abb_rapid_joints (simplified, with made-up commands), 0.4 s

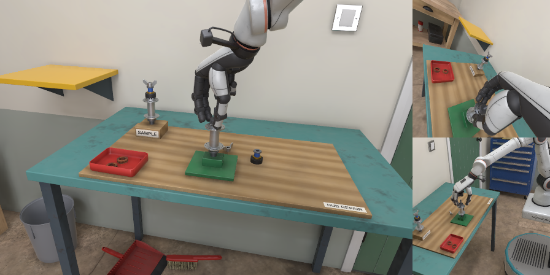R joints -36 15 104 1 28 -19, 561 402 165, 1 0 -100, 75 66 1, 35, tips 21 39 177, 33 94 178, 10 97 179, -14 57 94, -31 55 84. Torso joints 445. Base. Camera -74 291 401, 90 17 -41, 20 -98 4
MoveAbsJ [-35.5,14.6,103.9,1.0,28.1,-19.1], v10, fine, tool0;
g_MoveTo 35.3;
Set_thumb [21.3,39.0,176.6];
Set_index [33.2,93.8,177.7];
Set_middle [9.9,97.4,179.0];
Set_ring [-13.8,56.8,94.2];
Set_little [-30.6,55.4,84.2];
Set_torso [445.2];
Set_base [0.0,0.0,0.0];

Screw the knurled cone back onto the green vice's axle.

MoveAbsJ [-33.9,16.4,101.4,2.6,29.2,-22.1], v60, fine, tool0;
g_MoveTo 33.8;
Set_thumb [21.0,39.1,176.5];
Set_middle [9.0,94.1,177.4];
Set_ring [-13.9,56.8,94.1];
Set_little [-29.8,55.4,83.9];
Set_base [0.0,-0.2,0.0];
